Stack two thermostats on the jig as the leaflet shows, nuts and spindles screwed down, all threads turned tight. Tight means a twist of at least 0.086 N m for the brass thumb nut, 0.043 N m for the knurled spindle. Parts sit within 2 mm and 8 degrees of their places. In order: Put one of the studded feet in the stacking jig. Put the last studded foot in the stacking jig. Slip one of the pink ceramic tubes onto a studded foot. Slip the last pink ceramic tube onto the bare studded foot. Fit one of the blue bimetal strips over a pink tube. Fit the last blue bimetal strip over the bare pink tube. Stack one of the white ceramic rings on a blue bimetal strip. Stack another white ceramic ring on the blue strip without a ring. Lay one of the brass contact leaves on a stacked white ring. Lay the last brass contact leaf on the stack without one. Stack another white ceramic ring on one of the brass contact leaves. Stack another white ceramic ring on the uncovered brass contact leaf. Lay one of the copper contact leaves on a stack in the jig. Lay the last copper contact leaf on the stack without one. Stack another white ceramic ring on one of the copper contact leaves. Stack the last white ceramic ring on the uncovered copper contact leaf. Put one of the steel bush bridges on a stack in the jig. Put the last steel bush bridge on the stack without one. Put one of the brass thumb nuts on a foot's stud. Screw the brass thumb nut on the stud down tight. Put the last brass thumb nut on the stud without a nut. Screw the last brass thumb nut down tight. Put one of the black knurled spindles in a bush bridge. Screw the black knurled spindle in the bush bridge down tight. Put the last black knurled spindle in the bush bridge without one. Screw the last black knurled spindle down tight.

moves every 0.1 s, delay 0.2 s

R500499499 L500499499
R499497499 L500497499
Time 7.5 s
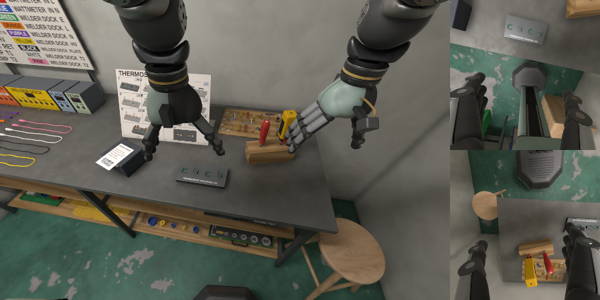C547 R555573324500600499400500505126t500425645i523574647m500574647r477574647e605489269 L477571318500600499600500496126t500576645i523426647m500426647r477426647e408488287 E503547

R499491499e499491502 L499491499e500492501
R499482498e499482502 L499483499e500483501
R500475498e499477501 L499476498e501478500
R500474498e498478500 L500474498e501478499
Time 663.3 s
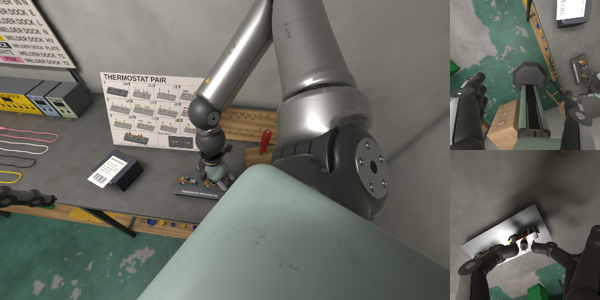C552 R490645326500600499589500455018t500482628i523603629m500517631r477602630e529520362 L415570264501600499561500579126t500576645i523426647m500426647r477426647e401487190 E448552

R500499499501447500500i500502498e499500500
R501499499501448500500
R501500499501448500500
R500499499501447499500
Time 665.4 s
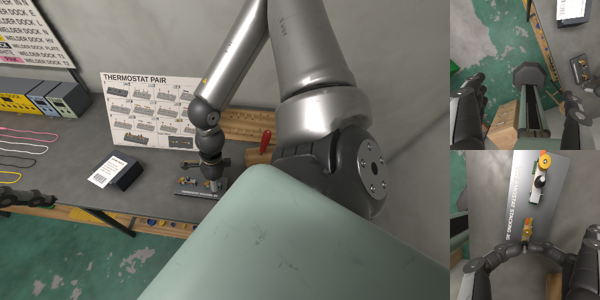C552 R490645326500600500493500600008t500486630i523600631m500512632r477602629e525516361 L415570264501600499561500579126t500576645i523426647m500426647r477426647e401487190 E448552

R501500499499554501500t500504498i500499501m500494498r500495504
R501500498500554500500r500495504
R500500498500554500500i500499501
R500500498499554500500r500497503
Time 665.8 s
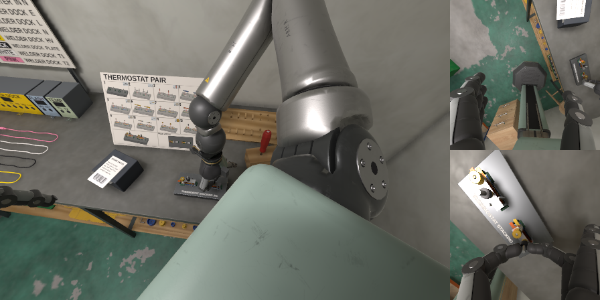C552 R490645326499600500566501575007t500486629i523598634m500511630r477599632e528518361 L415570264501600499561500579126t500576645i523426647m500426647r477426647e401487190 E448552

R500500498499553500500r500496503
R500500498500553500500
R500500499500553500500
R500500499499554501500
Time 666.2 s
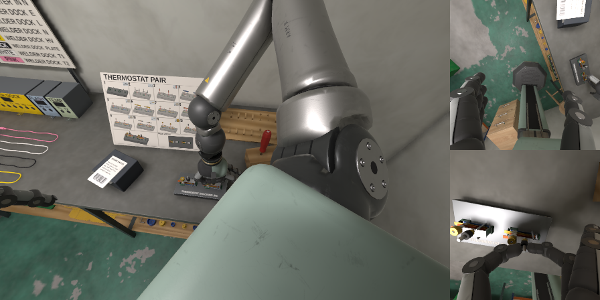C552 R490645326500600500600500503007t500486629i523597634m500511631r477595635e528519362 L415570264501600499561500579126t500576645i523426647m500426647r477426647e401487190 E448552

R500500498499553501500
R500500498500554500500
R500501499500553500500e499505502
R500501499499553500500
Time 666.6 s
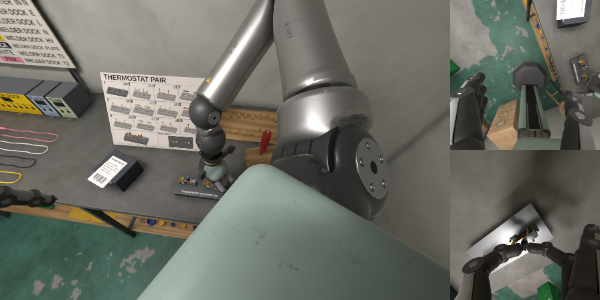C552 R490645326499600500571500429007t500486629i523597634m500511631r477592637e529520362 L415570264501600499561500579126t500576645i523426647m500426647r477426647e401487190 E448552

R500500499499553500500
R500500499500553500500
R500501499500554500500
R500501499499554501500
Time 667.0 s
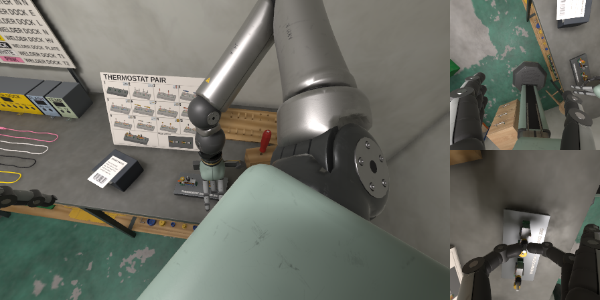C552 R490645326500600500499500400007t500486629i523597634m500511631r477592637e530521363 L415570264501600499561500579126t500576645i523426647m500426647r477426647e401487190 E448552

R500500499499554501500
R500500499499551500500e501505502
R500501499500534500500
R501501499500518500500m500494497r500499501
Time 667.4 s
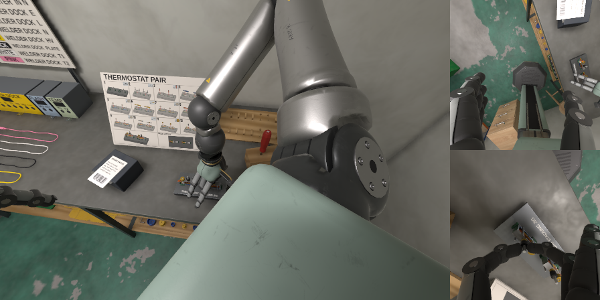C552 R490645326499600500426500432007t500486629i523597634m500511631r477592637e530522363 L415570264501600499561500579126t500576645i523426647m500426647r477426647e401487190 E448552

R501500499500507500500
hold
Rt500504498i500498501m500493496r500497502
Ri500497502m500492495r500496502
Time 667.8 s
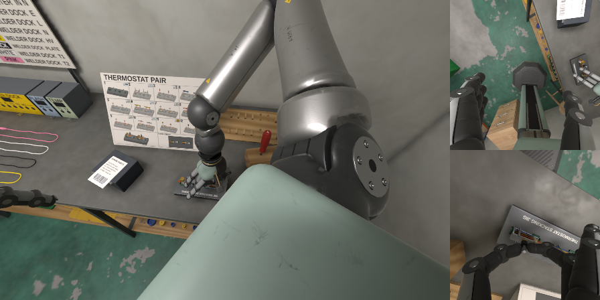C552 R490645326500600500408500462007t500486629i523597634m500511631r477592637e531523363 L415570264501600499561500579126t500576645i523426647m500426647r477426647e401487190 E448552

Rm500493496r500497502
Rt500501499i500501499m500498499r500501499
Rt500499500m500501500r500503498
R501500499500498500500i500502499
R500500499500495500500t500498500m500501500
R500500499500490500500m500502500
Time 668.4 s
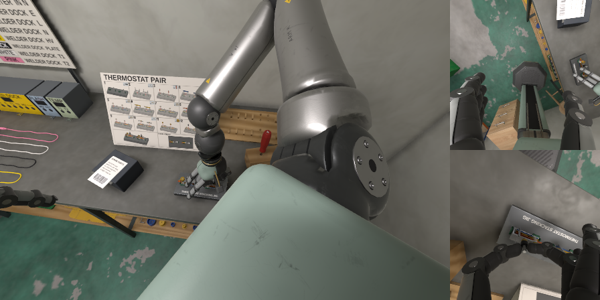C552 R490645326500600500408500461008t500486629i523595635m500511631r477590638e531523363 L415570264501600499561500579126t500576645i523426647m500426647r477426647e401487190 E448552

R501500499500482500500t500496500m500504500
R501499499501467500500t500496500m500504500
R500499498501455500500t500497500i500502498m500504500r500504497
R500499498501449500500t500499500i500504496r500508495
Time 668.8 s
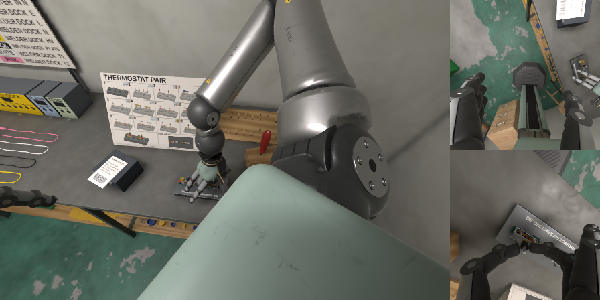C552 R490646326500600500418500442013t500483629i523596635m500514631r477591638e530523363 L415570264501600499561500579126t500576645i523426647m500426647r477426647e401487190 E448552

R500499499501447500500m500501500r500508494e500500500
R501499499501447500500i500504497r500507495
R501499499500448500500
R501499499501447499500r500503497
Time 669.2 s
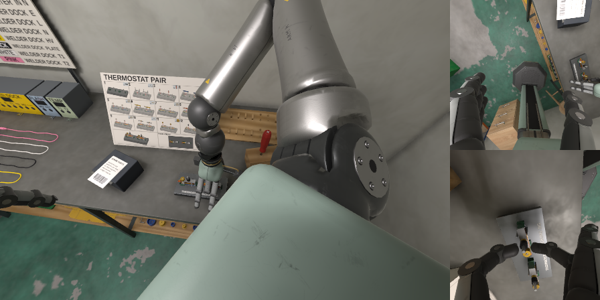C552 R490645326500600500482500402018t500481628i523596635m500517631r477599633e530522363 L415570264501600499561500579126t500576645i523426647m500426647r477426647e401487190 E448552

R501500499501447500500i500504496r500501499
R500500499501447500500i500504496
R500499500501447500500
R501499499501448500500
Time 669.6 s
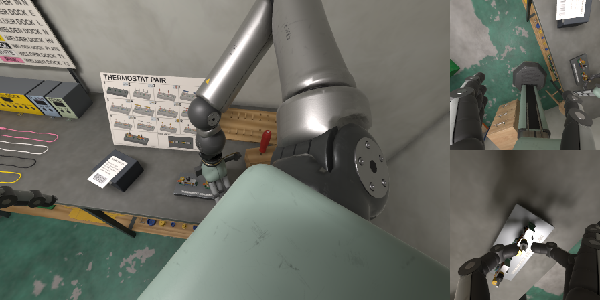C552 R490646326500600500558500418018t500481629i523599632m500517631r477602630e529521363 L415570264501600499561500579126t500576645i523426647m500426647r477426647e401487190 E448552

R501499499501447500500e499499499
R500499499501447499500
R500499500501447499500
R500499500501447500500
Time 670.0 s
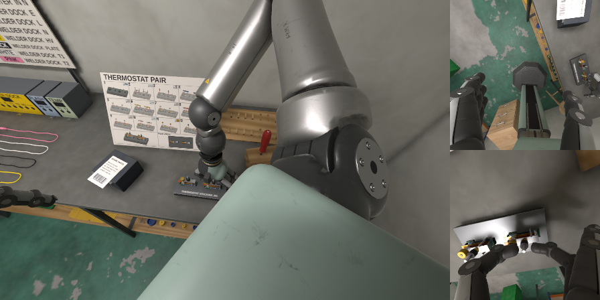C552 R490645326500600500598500483018t500481629i523599633m500517631r477602629e528520362 L415570264501600499561500579126t500576645i523426647m500426647r477426647e401487190 E448552

R501499499500447500500
R501499499500447500500e499500499
R500500499501447500500
R500500499501448500500
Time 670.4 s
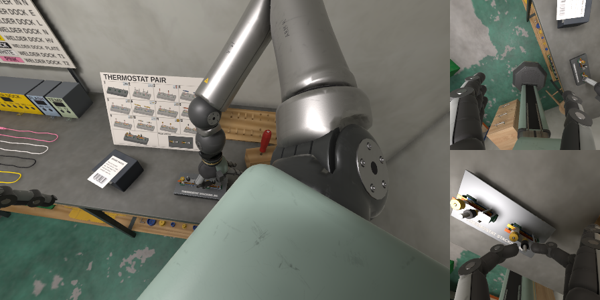C552 R490645326500600500581500559018t500481629i523599633m500517631r477602629e527518361 L415570264501600499561500579126t500576645i523426647m500426647r477426647e401487190 E448552

R500499499501447499500
R500499499501448500500e498499499
R500499499500451500500
R501499499500467500500
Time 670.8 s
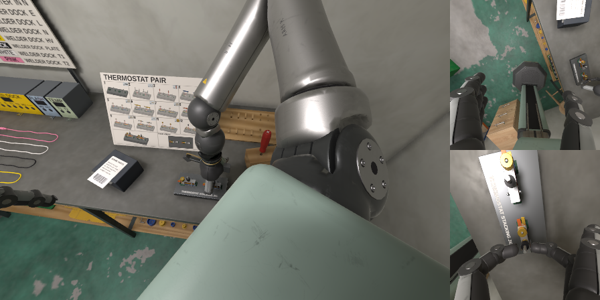C552 R490646326500600500514500599018t500481629i523599633m500517631r477602629e525517361 L415570264501600499561500579126t500576645i523426647m500426647r477426647e401487190 E448552

R500499499500484500500
R500499499500494500500
hold
hold
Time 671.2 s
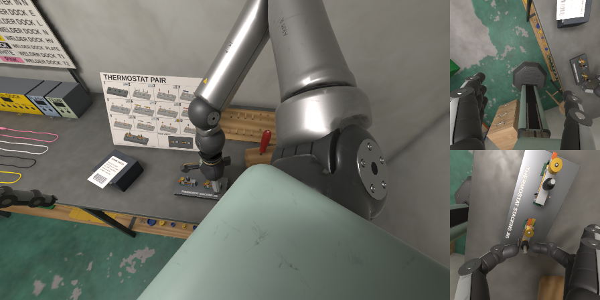C552 R490645326500600500472500596018t500481629i523599633m500517631r477602629e526517361 L415570264501600499561500579126t500576645i523426647m500426647r477426647e401487190 E448552

Rt500502500m500498500
R501499499500502500500t500505500m500495500
R501499499500505500500m500495500
R500500499500511500500t500504500m500495500
R500500499500528500500t500503500m500495500
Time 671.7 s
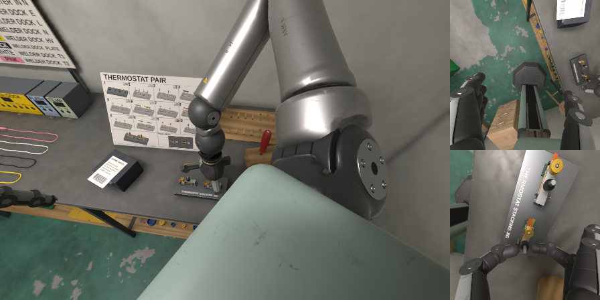C552 R490645326500600500472500596014t500483629i523599633m500515631r477602629e526517361 L415570264501600499561500579126t500576645i523426647m500426647r477426647e401487190 E448552

R501499499500545500500t500498500m500499500
R501499498500553500500t500501498i500503497m500496497r500499501
R501500498500553500500t500502498i500501499m500495496r500495504
R501500498499554501500t500503499i500499500m500495497r500494505
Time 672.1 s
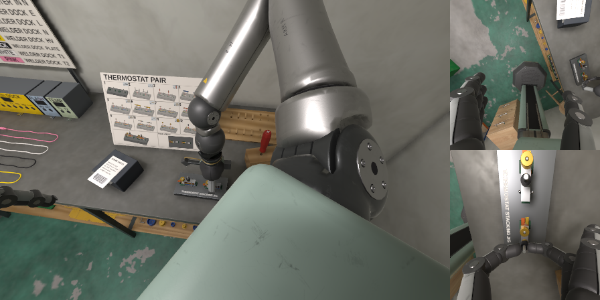C552 R490645327500600500513500599008t500486629i523599633m500511631r477602629e526517361 L415570264501600499561500579126t500576645i523426647m500426647r477426647e401487190 E448552

R500500498499553501500m500495498r500494505
R500500499500554500500t500504499i500499500m500494498r500494505e502505503
R500500499500554500500t500504498m500493497r500494504
R500500499499554500500i500501499m500492497
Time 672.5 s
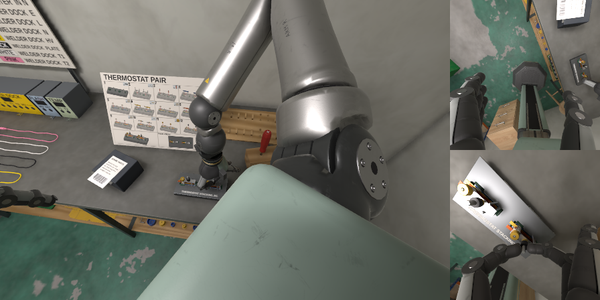C552 R490645326499600500580501560007t500486628i523595636m500511630r477597634e527518361 L415570264501600499561500579126t500576645i523426647m500426647r477426647e401487190 E448552

R500500499499554500500t500505498i500501499m500491496r500496503
R500500499500554500500t500505497i500501499m500490495r500494504
R500500498500553500500t500506497i500501499r500494504
R500500498500554500500i500501499m500488494r500496502
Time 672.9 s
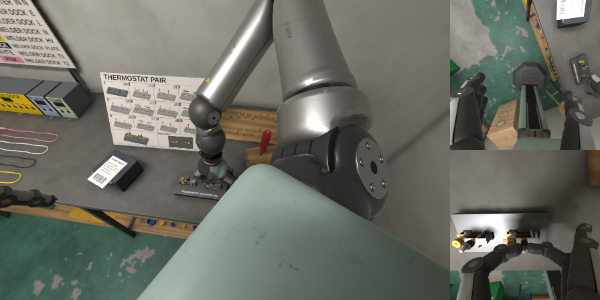C552 R490645326500600499598500483007t500486629i523590639m500511630r477591638e529520362 L415570264501600499561500579126t500576645i523426647m500426647r477426647e401487190 E448552

R500500499499554500500t500507496r500497502
R500500499499554500500i500502498r500497502
R500501499500554500500
R500501499500554500500
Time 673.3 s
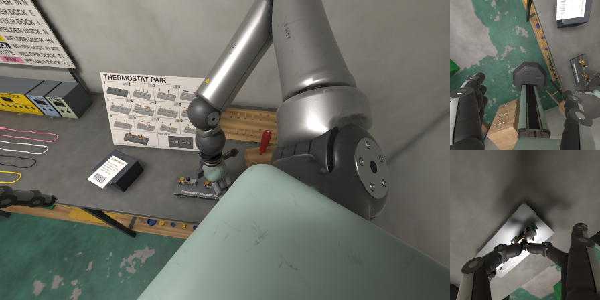C552 R490645326500600500556500417007t500486629i523586642m500510631r477585642e529521362 L415570264501600499561500579126t500576645i523426647m500426647r477426647e401487190 E448552

R500500499499554500500e503506502
R500500499499554501500
R500501499500553501500
R500501499500553500500
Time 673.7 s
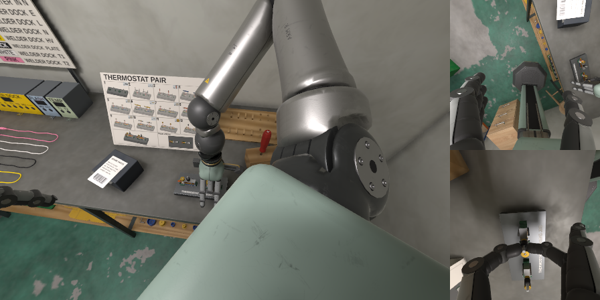C552 R490645326500600500478500402007t500486629i523584643m500510631r477583644e530522363 L415570264501600499561500579126t500576645i523426647m500426647r477426647e401487190 E448552

R500501499499550500500
R501501499499535500500
R501500499500518500500
R501501499500507500500
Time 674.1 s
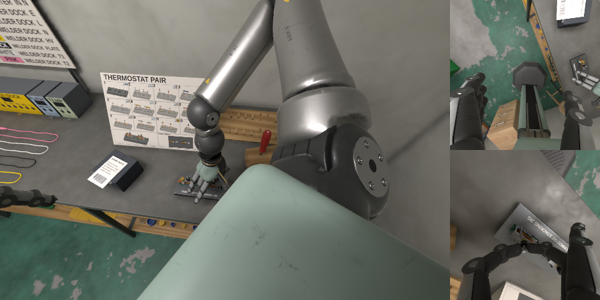C552 R490645326500600500415500447007t500486628i523584643m500510631r477583644e530523363 L415570264501600499561500579126t500576645i523426647m500426647r477426647e401487190 E448552

hold
hold
R500499499
hold
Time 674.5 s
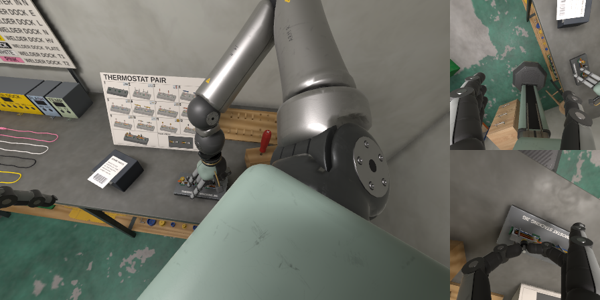C552 R490645326500600500407500462007t500486628i523584643m500510631r477583644e530523363 L415570264501600499561500579126t500576645i523426647m500426647r477426647e401487190 E448552

hold
hold
R501500499t500504498i500503498m500493496
R501500499500499500500t500501500i500501500m500499500
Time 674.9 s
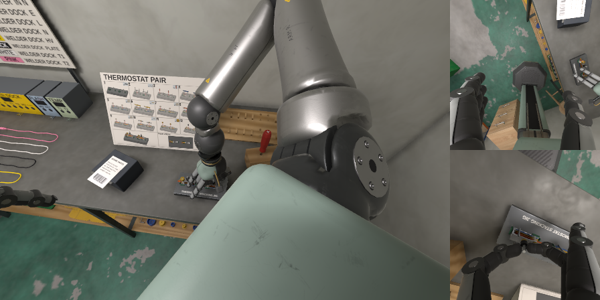C552 R490645326500600500408500462007t500486629i523584643m500510631r477583644e530523363 L415570264501600499561500579126t500576645i523426647m500426647r477426647e401487190 E448552

R501500499500498500500t500499500m500501500
R501500499500496500500
R501500499500490500500t500498500m500502500
R501500499501482500500t500498500i500499501
R501500499501468500500t500495500i500503498m500506500r500504498
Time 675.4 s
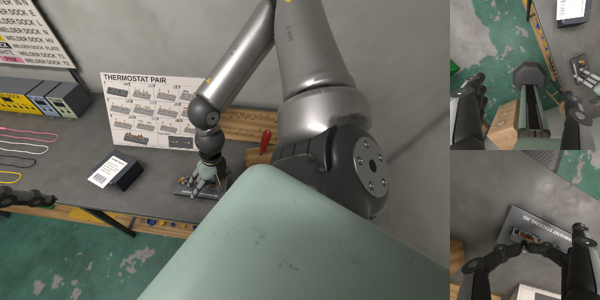C552 R490645326500600500409500459008t500485629i523584643m500511630r477583644e531523363 L415570264501600499561500579126t500576645i523426647m500426647r477426647e401487190 E448552

R500500498501454500500t500497500m500507500
R500499498501449500500i500506496m500504500r500506496
R501499499501447500500i500512491r500505496
R501499499501448500500i500510493r500512491e500500500
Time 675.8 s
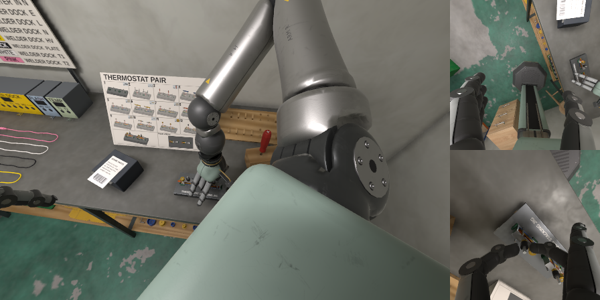C552 R490646326500600500437500422016t500482629i523584643m500516631r477586642e529522363 L415570264501600499561500579126t500576645i523426647m500426647r477426647e401487190 E448552

R501499499501448499500i500514490r500513490
R501499499501447499500r500510493
R500499499501447500500m500499500
R500500499500447500500r500504497
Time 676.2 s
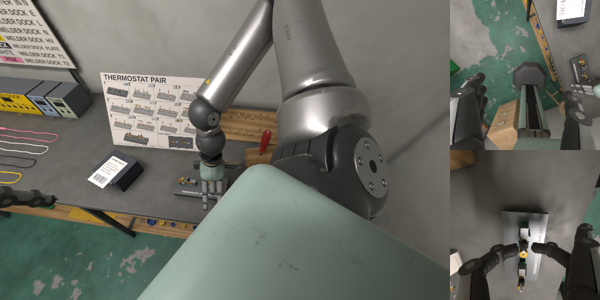C552 R490646326500600500511500401018t500481629i523593637m500517631r477594636e529521363 L415570264501600499561500579126t500576645i523426647m500426647r477426647e401487190 E448552

R501500499500448500500i500504496r500505495
R501499500501447500500
R500499499501448500500r500504497e498499499
R500499499501447500500i500503498r500502498
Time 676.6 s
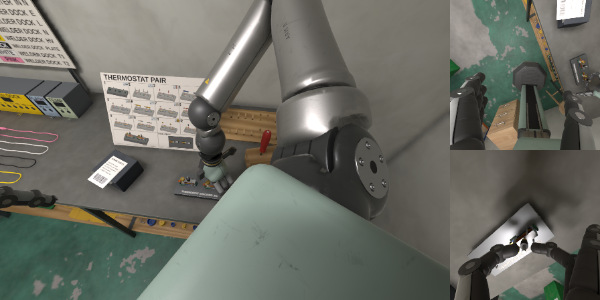C552 R490646326500600499579500439018t500481629i523600632m500516631r477600632e528520362 L415570264501600499561500579126t500576645i523426647m500426647r477426647e401487190 E448552

R500499499501447500500r500503497
R501499499501448500500i500503497
R501499499501447499500
R500499500501447499500
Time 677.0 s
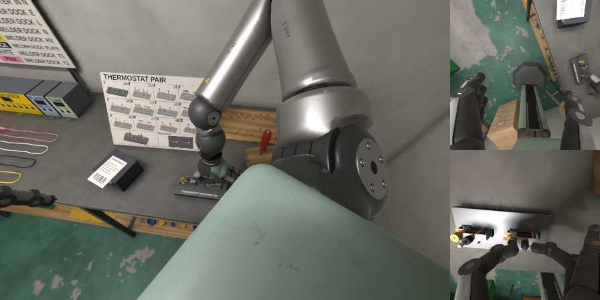C552 R490645326499600500599501513018t500481629i523601631m500516631r477601630e527519362 L415570264501600499561500579126t500576645i523426647m500426647r477426647e401487190 E448552

R500499500501448500500
R500500499500448500500
R500500499500447500500e499500500
R500499499501447500500
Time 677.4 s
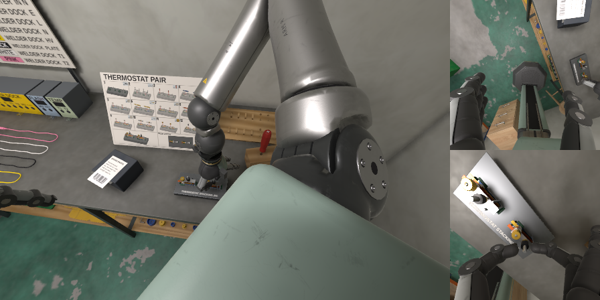C552 R490645327500600500560500580018t500481629i523602629m500516631r477602629e526517361 L415570264501600499561500579126t500576645i523426647m500426647r477426647e401487190 E448552

R500499499501451500500
R500499499501465500500
R500499499500482500500
R501499499500494500500
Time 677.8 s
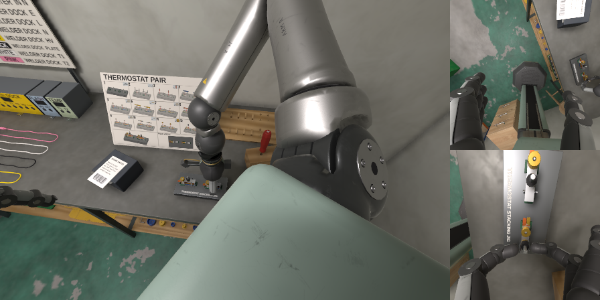C552 R490646326500600500487500599018t500481629i523603629m500516631r477602629e525516360 L415570264501600499561500579126t500576645i523426647m500426647r477426647e401487190 E448552

hold
R501499499500500500500
hold
Rt500502500m500498500
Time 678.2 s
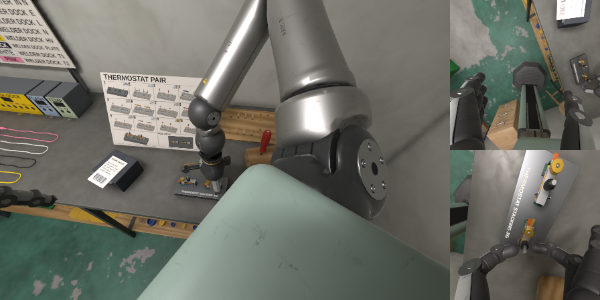C552 R490645327500600500471500596017t500481629i523603629m500516631r477602629e525516360 L415570264501600499561500579126t500576645i523426647m500426647r477426647e401487190 E448552

R500500498500501500500t500505500m500495500
R500500498500502500500m500495500
R500499499500505500500t500504500m500495500
R500499499500511500500t500504500m500495500
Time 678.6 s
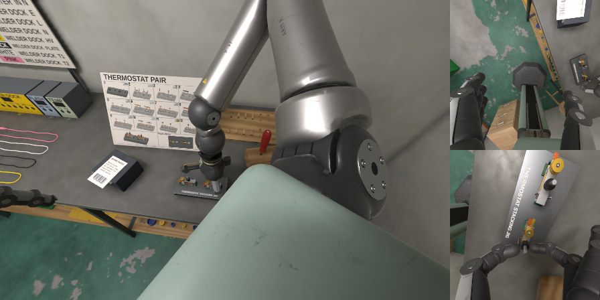C552 R490646326500600500472500596012t500484629i523603629m500513631r477602629e525516360 L415570264501600499561500579126t500576645i523426647m500426647r477426647e401487190 E448552

R501499499500528500500t500499500m500499500
R501499499500545500500t500501498i500498501m500496497r500499501
R501500499500552500500i500495504m500495496r500495504
R501500499499553501500t500503498m500494497r500494505
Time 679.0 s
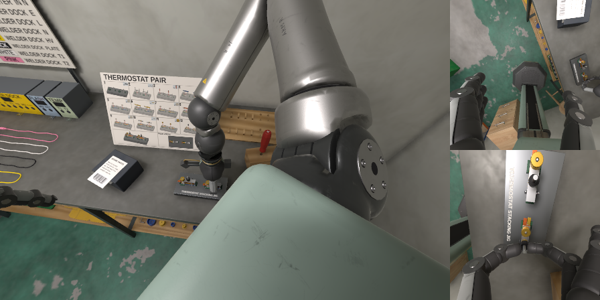C552 R490645326500600500503500600008t500486629i523602629m500511631r477602629e525516360 L415570264501600499561500579126t500576645i523426647m500426647r477426647e401487190 E448552

R501500498499554501500t500503499r500494505
R501500498500554500500i500496503r500495504e502506503
R500500498500554500500t500504499i500496504m500494498r500494504
R500500498499553500500t500504498i500495504m500493497r500494504
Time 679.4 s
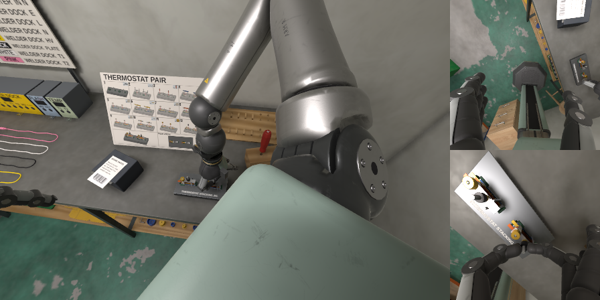C552 R490645326499600500574501567007t500486628i523598633m500511630r477596634e527517361 L415570264501600499561500579126t500576645i523426647m500426647r477426647e401487190 E448552

R500500498499555500500t500505498i500493505m500492496r500493504
R500500499500554500500i500495503m500491495r500494504
R500500499500555500500t500505497i500494504m500490495r500494503
R500500498499553501500t500506497i500494504m500489495r500494503
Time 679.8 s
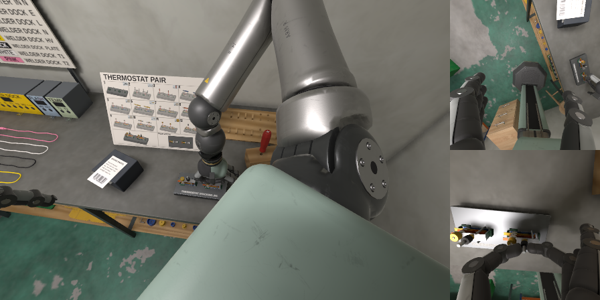C552 R490645326500600500600500493007t500486629i523591638m500511630r477589639e528519362 L415570264501600499561500579126t500576645i523426647m500426647r477426647e401487190 E448552

R500500498499552501500i500493504m500488494r500494503
R500500499500554500500
R500500499500554500500t500507496r500496502
R499500499499554500500i500496502r500497502
